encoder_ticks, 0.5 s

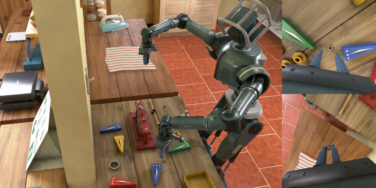R joints 113 54 -112 87 -77 87 -102, 504 -335 220, 1 0 -100, 74 67 0, 16. L joints 82 49 -96 75 87 -77 -20, 537 339 54, 0 1 -100, 73 68 1, 40. Torso joints 409. Base. Camera 876 1459 1269, -15 -80 -58, -98 18 1
3337,2663,769,3040,1177,3042,889,16,2977,2603,958,2898,3041,1172,1816,40,409,0,0,2048

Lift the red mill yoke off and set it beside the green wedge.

3338,2662,770,3040,1178,3042,889,0,3071,2492,977,2885,3078,1069,1727,58,409,0,0,2048
